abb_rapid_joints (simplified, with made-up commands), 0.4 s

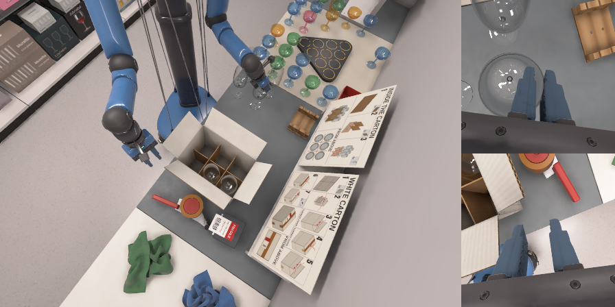R joints -5 29 90 9 -103 153, 638 -130 317, 25 18 -95, 58 -81 0, 30. L joints 19 -18 122 -30 -95 -91, 299 405 196, -4 51 -86, 93 34 15, 12. Torso joints 822. Base. Camera 908 56 1105, -30 12 -94, 16 98 7
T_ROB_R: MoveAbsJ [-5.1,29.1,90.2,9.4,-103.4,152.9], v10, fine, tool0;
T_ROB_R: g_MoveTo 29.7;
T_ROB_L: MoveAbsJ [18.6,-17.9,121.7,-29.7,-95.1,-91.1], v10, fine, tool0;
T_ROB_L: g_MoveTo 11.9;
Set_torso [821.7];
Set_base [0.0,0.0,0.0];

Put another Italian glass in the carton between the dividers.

T_ROB_L: MoveAbsJ [17.6,-15.4,130.1,-30.0,-102.9,-96.8], v150, fine, tool0;
T_ROB_L: g_MoveTo 0.0;
